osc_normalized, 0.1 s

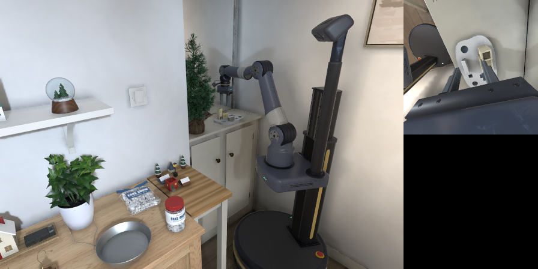R 251 -484 243, 1 0 -100, 51 -86 1, 50. Base. Camera 667 1070 648, -15 -92 -37, -99 17 -2

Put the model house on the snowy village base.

[-0.015, 0.148, 0.000, -0.001, 0.000, 0.008, 0.10, 0.000, 0.000, 0.000]
